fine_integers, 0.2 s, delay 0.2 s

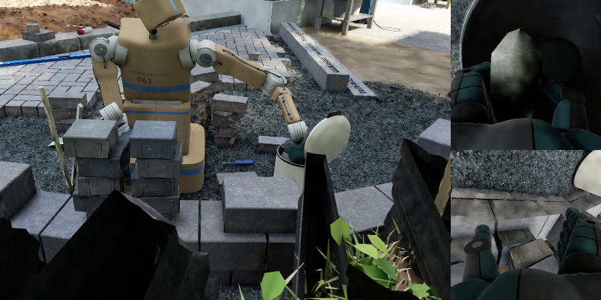R 570 7 361, 19 52 -84, -24 85 47, 156, tips 0 -96 181, 43 93 184, 14 93 184, -14 93 184, -43 93 184. L 371 703 283, -44 24 -86, 88 -8 -47, 54, tips 0 38 180, 43 -42 183, 14 -42 183, -14 -42 183, -43 -42 183. Camera 1979 220 1218, -88 7 -47, 5 100 5
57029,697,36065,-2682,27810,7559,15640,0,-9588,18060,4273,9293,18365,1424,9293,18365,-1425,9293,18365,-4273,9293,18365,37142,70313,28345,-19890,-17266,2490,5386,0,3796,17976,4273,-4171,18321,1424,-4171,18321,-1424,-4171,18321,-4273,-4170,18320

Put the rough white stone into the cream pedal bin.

56998,678,35823,-2675,27847,7568,15640,0,-9581,18064,4273,9284,18368,1424,9284,18368,-1424,9284,18368,-4273,9284,18368,37250,70231,28458,-19977,-17322,2469,3909,0,1041,17050,4273,-3249,18160,1424,-3250,18160,-1424,-3250,18160,-4273,-3249,18160
